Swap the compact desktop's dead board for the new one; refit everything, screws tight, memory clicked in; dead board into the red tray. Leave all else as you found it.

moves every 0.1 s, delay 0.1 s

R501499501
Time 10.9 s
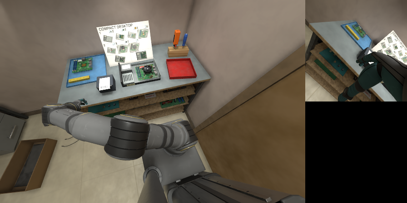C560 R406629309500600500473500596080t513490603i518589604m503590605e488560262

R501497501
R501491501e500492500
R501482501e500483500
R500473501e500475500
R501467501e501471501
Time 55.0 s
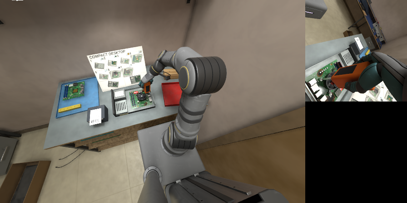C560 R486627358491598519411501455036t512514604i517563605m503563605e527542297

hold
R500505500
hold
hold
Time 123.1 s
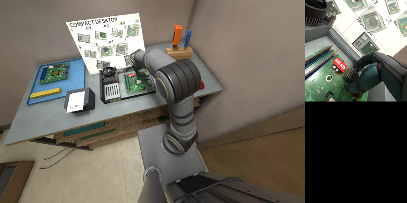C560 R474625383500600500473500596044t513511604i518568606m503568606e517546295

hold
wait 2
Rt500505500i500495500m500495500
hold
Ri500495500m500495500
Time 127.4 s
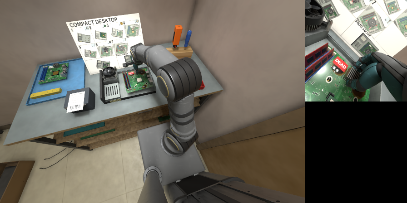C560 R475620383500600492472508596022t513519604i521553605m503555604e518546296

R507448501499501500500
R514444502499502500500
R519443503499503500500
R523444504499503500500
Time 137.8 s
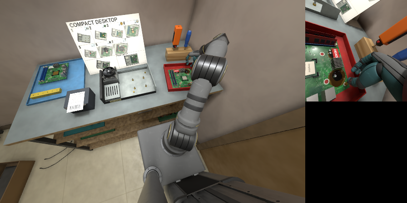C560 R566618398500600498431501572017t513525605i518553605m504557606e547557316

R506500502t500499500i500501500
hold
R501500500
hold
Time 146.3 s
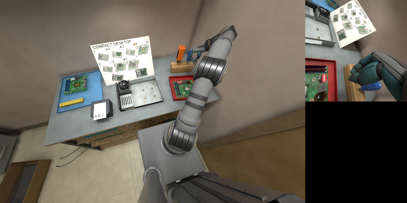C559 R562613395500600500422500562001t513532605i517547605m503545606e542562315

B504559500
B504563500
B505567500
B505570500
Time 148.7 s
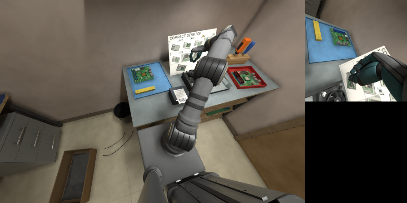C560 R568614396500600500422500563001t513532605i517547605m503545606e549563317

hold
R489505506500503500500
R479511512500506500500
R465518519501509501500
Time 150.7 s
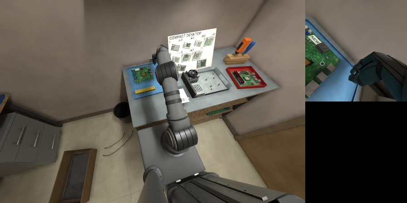C560 R503649433499600505473495596001t513532604i517547605m503544605e514582331

R465518518501509500500
R478511510501506500500
R489506505t499504499m500499500
hold
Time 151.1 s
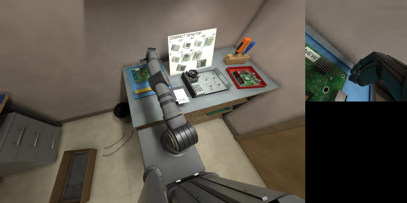C560 R490656440499600506484494599001t513532604i517547605m503544605e508598335

hold
hold
hold
R500509499500499500500
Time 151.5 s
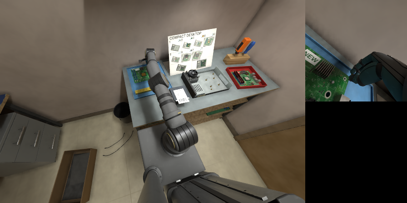C560 R489657440499600507485493599001t512532604i517547605m503545606e508600335

R499517498
R500517498
hold
R500503499
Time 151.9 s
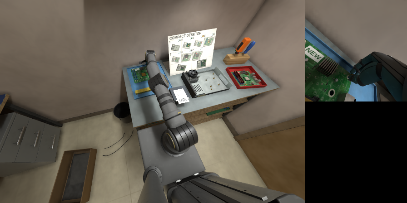C560 R489661440499600507484493599001t512532604i517547605m503545606e508601335

hold
hold
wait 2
R501500500
R500501501
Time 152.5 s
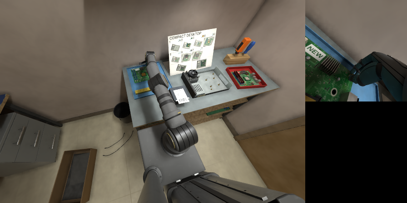C560 R489662440499600507484493599001t512532604i517547605m503545606e508601335

R500502501
hold
R501502500
hold
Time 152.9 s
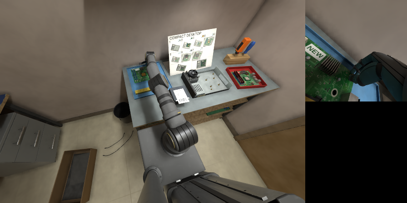C560 R489662440499600507484493599001t512532604i517547605m503545606e508602335

hold
hold
R501500500
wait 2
Rt500502499i500499499
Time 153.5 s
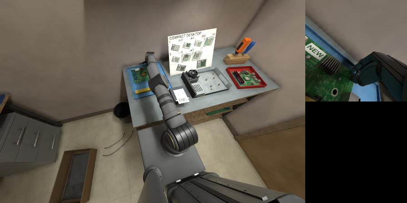C560 R489663440499600507484493598001t512532604i517547605m503545606e508603336

Rt500499500i500499500m500499500
Ri500501500m500501500
R500500500t500498500i500502500m500502500
Rt500497500i500503500m500503500
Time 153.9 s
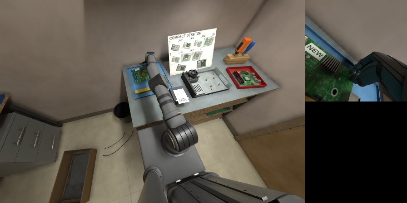C560 R489663440499600507484493599003t513532604i517548605m503545606e508603336

Rt500496500i500503500m500504500
Rt500493500i500505500m500508499
Rt500493500i500503500m500506499
Rt500493500i500501500
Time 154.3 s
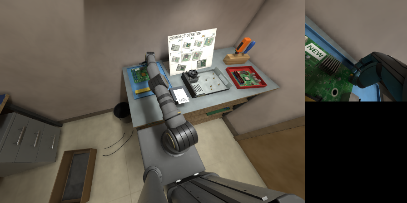C560 R489663440499600507484493599011t512528604i517553605m503551605e508603336

Rt500494501
hold
hold
R501488500
R501477500t501498501
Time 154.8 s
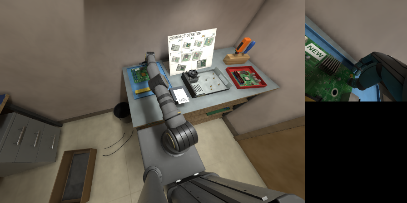C560 R489663440499600507484493599017t512523604i517553605m503554605e508603336

R500476500t500502500
Rt500503500m500499500
Rt500504499
Rt500502500
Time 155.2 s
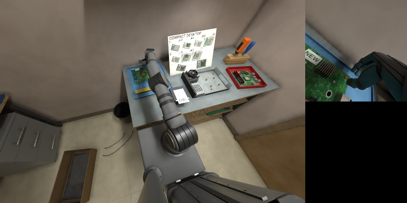C560 R489657440499600507484493599017t513523605i517553605m503554605e508599335

hold
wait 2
R493497496499498500500t500498500i500503500m500503500
R485495492498495500500t500492500i500509500m500509500
R475492487496492499500t500487500i500514500m500514500
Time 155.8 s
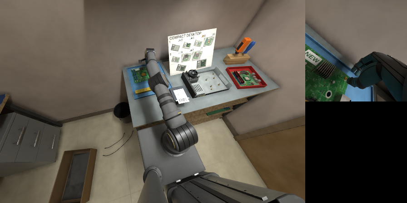C560 R488656440499600507484493598016t513525605i517553605m503553605e508599335

R470490484496491499500t500488500
R471490485496491499500
R476492487496493499500
R486495492497495500500
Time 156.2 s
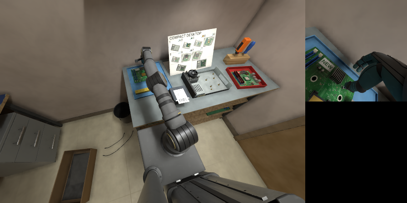C560 R479654435500600502475498597041t513512605i517567605m503566605e505597333

hold
R499499499
R500499500500500500500
hold
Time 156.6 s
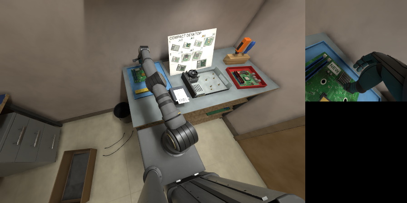C560 R476652433500600500470500596043t513511605i517567605m503567605e505597333

hold
hold
R501505500
R501511500
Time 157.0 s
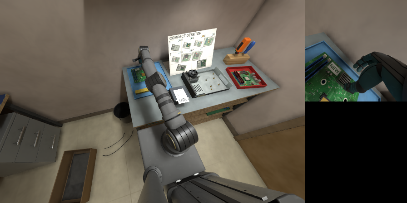C560 R475652433500600500471500596043t513511605i517567605m503567605e505597333

R501519500
R501523500
R501522500
R501517500
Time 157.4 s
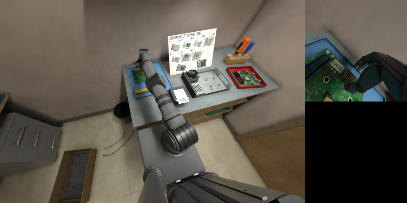C560 R476659433500600500471500596043t513511605i517567605m503567605e504599334

R500510500
R500504500
hold
R501500500
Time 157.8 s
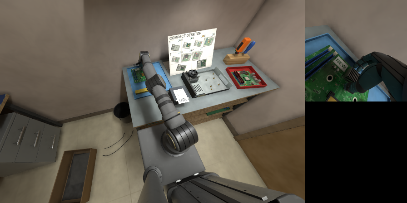C560 R476662433500600500471500596043t513511605i517567605m503567605e505602334

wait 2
Rt500506500i500495500m500495500
hold
Rm500495500
Rt500505500i500496500m500495500
Rt500505499i500496500m500495500
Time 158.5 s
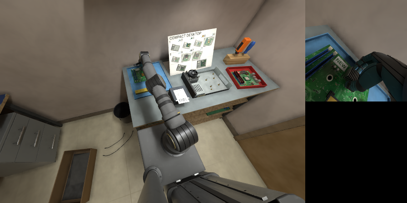C560 R476662433500600500471500596034t513516605i517563605m503563605e505602334

Rt500505500i500496500m500495500
Rt500500499i500496500m500495500
Rt500499500i500496500m500495500
Ri500496500m501500500
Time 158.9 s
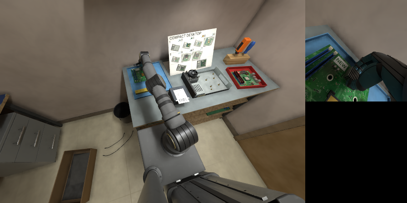C560 R476662433500600500471500596026t513518604i517557605m503557606e505602334

Ri500495500
Rt500502500i501500500m500499500
Rt501512497i500494498m500494498
Rt502522494i500488496m500491497
Rt503528491i499483494m500490496
hold
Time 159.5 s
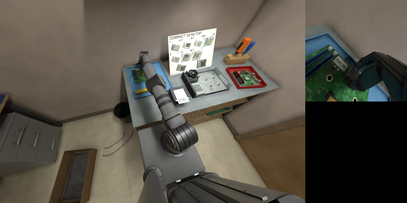C560 R476662433500600500471500596022t513520604i518555605m503555605e505602334

Rm500490496
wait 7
R500495500
R500491500
R500483500
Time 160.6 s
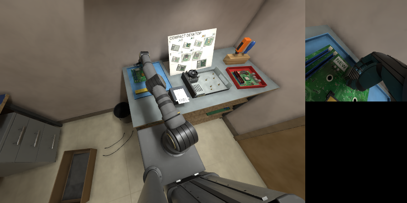C560 R476662433500600500470500596022t513520604i518555605m503555605e505602334

R501477499
R501475499
R501477499t501527490m501491497
hold
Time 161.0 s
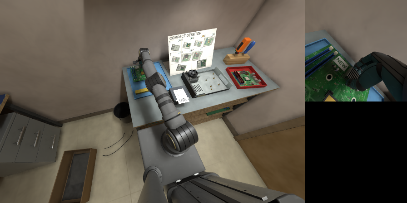C560 R476655433500600500471500596022t513519605i517554605m503554605e504598333

R501491500
hold
hold
hold
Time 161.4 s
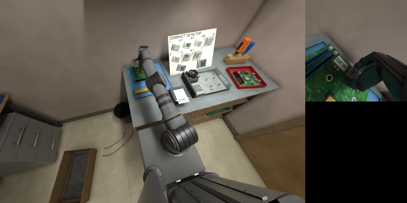C560 R476653433500600500471500596022t513520605i517554605m503555605e505597333

hold
R500491493e492486492
R500482485
R500472473499500499500
R500466464498501499500
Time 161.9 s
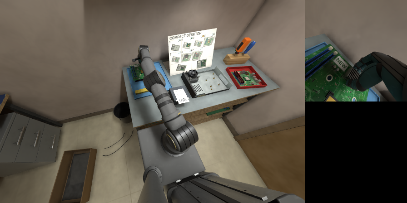C560 R475650431500600500470500596022t513520605i517554605m503555605e503593331

R500463457
R500462455498501499500
R500463455498501499500
R500463455497501498500
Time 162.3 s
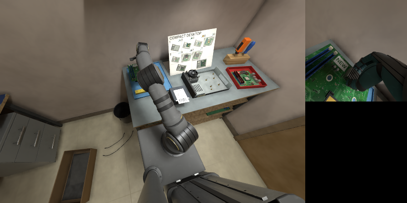C560 R475638417500600500471501596022t513520605i518554605m503555605e499575320

R500463456
R500462456
R500462456498501499500
R499462456497501499500
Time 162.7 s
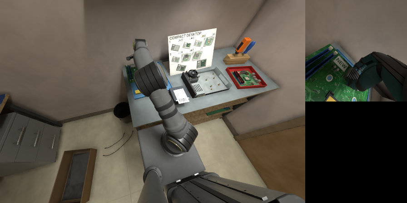C560 R475626403502600498472502596022t513520605i518554605m503555605e499562306

R499462456
R500463458497501498500e516479462
R500469463e516483468
R500475472e514488476
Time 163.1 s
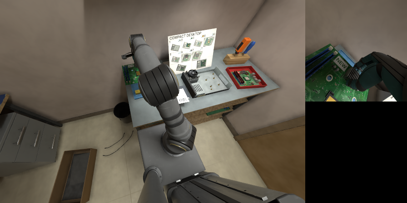C560 R474614388502600496473504596022t513520605i518554605m503555605e504553293

R501485483
hold
R501496498
R500498500
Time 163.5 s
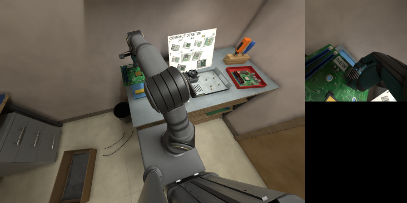C560 R474609382503600495474505596022t513520605i518554605m503555605e508549287

hold
hold
B500499500
B500494500
B499486500
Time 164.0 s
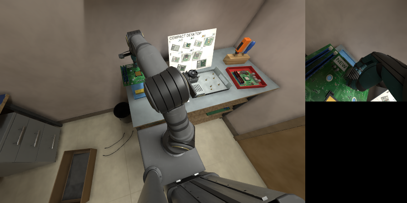C560 R474609382503600495474505596022t513520605i518554605m503555605e508549287

B498478500
B498471500
B498465500
B497459500
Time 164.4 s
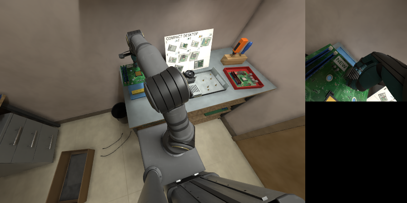C560 R476608381503600495473505596022t513520605i518554605m503555605e511548286

B496452500
B496446500
B496442500
B496438499
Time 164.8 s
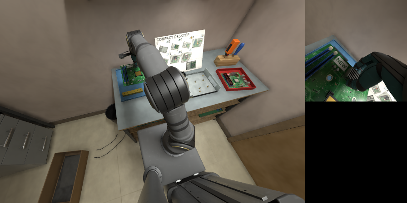C560 R479610379503600495474505596022t513520605i518554605m503555605e512550284

B495434499
B495430500
B495428500
B495427500
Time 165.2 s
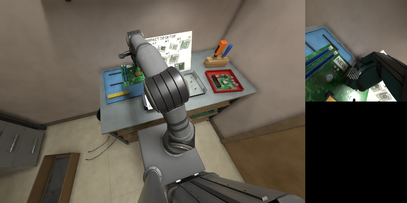C560 R476608382503600495472505596022t513520605i518554605m503555605e511548287

B495426500
B495426500
B495427500
B495429500
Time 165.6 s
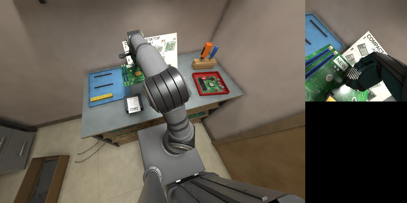C560 R477606382503600495474505596022t513520605i518554605m503555605e511547286

B495431500
B495434500
B496438499
B496443499
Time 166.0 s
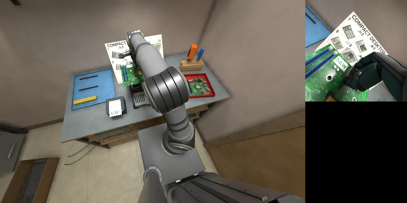C560 R479604382503600495473505596022t513520605i518554605m503555605e513545287

B496447500
B497453500
B498459500
B498466500
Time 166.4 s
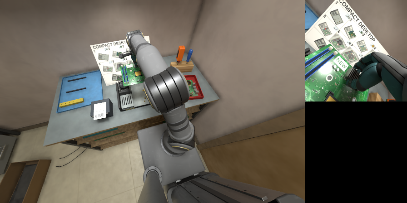C559 R473608381503600495473505596022t513520605i518554605m503555605e507548286

B498472500
B498479500
B499487500
hold
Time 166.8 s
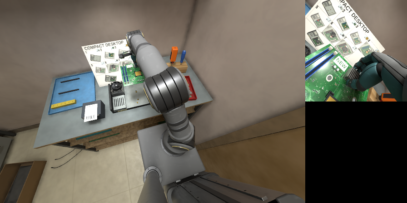C560 R480609384503600495473505596022t512520605i518554605m503555605e514550289

hold
hold
hold
hold
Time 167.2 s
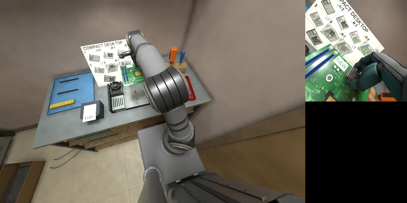C560 R479609384503600495473505596022t512520605i518554605m503555605e514550289

R501500500
R501505500e500506500
R501512500e500513500
R501520500e500521500
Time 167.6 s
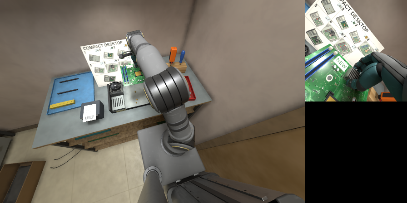C560 R479610384503600495473505596022t512520605i518554605m503555605e514550289

R500527501e499525500
R500530501e499527501
R501529500e499527500
R501527500e500527500
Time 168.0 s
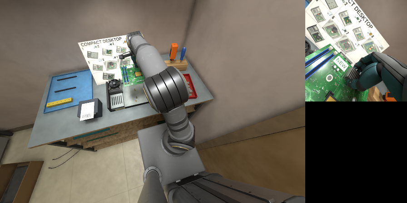C560 R474610379503600495475505597022t512520605i518554605m503555605e507549283

R501527500e500527500
R501526500e500527500
R501526500e500527500
R501524500e500527500
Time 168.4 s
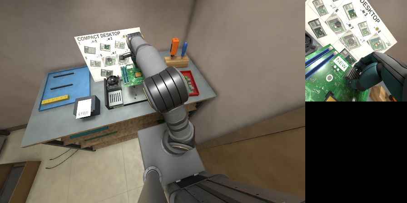C559 R473610383503600495473505596022t512520605i518554605m503555605e508548288

R501525500e500527500
R501525501e500527500
R500526500e500527500
R500524500e500527500
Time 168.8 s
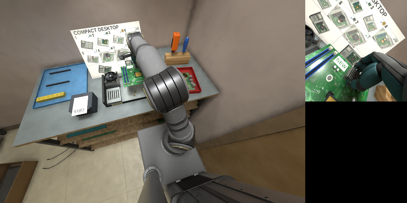C560 R474610380503600495473505596022t512520605i518554605m503555605e508549285

R500518500e501526499
R501510500e501518499
hold
hold
